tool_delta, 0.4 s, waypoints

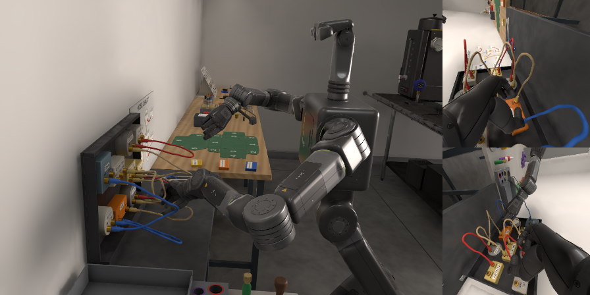R -49 398 1400, -72 69 3, -4 -1 -100, 13, tips 17 27 106, 17 67 107, 6 44 74, -10 40 66, -21 39 59. L -158 568 1141, -75 66 -2, 0 -2 -100, 35, tips 17 -27 107, 17 -67 108, 4 -88 118, -12 -81 111, -25 -72 96. Base. Camera 1513, 1 29 96, 100 -4 0

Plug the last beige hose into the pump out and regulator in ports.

R500499501500500500499t500500500i499500500m500500500r500500500l500500500 L514496505500499501502t500501500i499500500m500495503r499495503l500496503
